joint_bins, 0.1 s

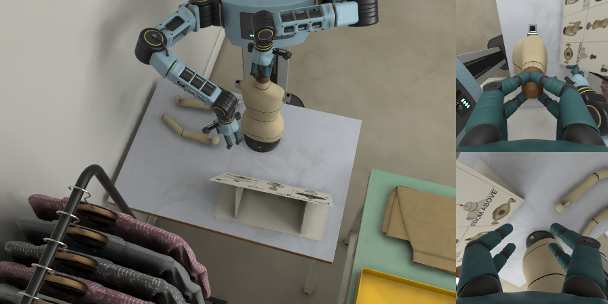R joints 114 38 -122 107 -76 70 32, 454 -151 961, 0 0 -100, -88 -48 1, 57, tips 18 -37 131, 19 36 131, -19 36 131, -19 -37 131. L joints 135 14 -96 98 -47 90 62, 335 -22 1189, 1 0 -100, 94 -33 1, 0, tips 20 4 127, 19 -9 129, -19 -13 130, -19 15 131. Torso joints 713. Base. Camera 1323 -46 2531, -46 -6 -89, -1 100 -6

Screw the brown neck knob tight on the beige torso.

128 128 128 128 128 128 128 130 128 128 128 128 128 128 128 128 128 128 128 128 121 128 135 128 122 133 90 0 128 128 128 128 128 128 128 128 128 128 128 128 128 128 128 128
